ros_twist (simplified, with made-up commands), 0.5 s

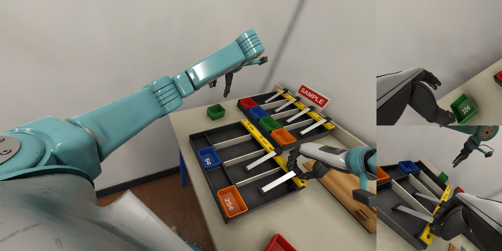R 488 -102 86, -2 0 -100, 58 82 -1, 14, tips 15 31 124, 22 60 126, 4 61 125. L 651 252 151, -1 0 -100, -44 -90 0, 71, tips 15 -4 124, 21 -90 125, 4 -90 125. Base. Camera 140 47 487, 56 40 -72, 58 -81 0

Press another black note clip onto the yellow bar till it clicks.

right_twist: {linear: {x: 0.000, y: -0.001, z: -0.014}, angular: {x: 0.00, y: 0.00, z: 0.00}}
right_gripper: {position: 0.017}
right_thumb: {thumb_x: -0.007, thumb_y: -0.054, thumb_z: 0.019}
right_index: {index_x: 0.003, index_y: 0.039, index_z: 0.014}
right_middle: {middle_x: -0.001, middle_y: 0.019, middle_z: 0.008}
left_twist: {linear: {x: 0.000, y: 0.000, z: 0.000}, angular: {x: 0.00, y: 0.00, z: 0.00}}
left_gripper: {position: 0.071}
left_thumb: {thumb_x: 0.000, thumb_y: 0.000, thumb_z: 0.000}
left_index: {index_x: 0.000, index_y: 0.000, index_z: 0.000}
left_middle: {middle_x: 0.000, middle_y: 0.000, middle_z: 0.000}
cmd_vel: {linear: {x: 0.000, y: 0.000}, angular: {z: 0.000}}
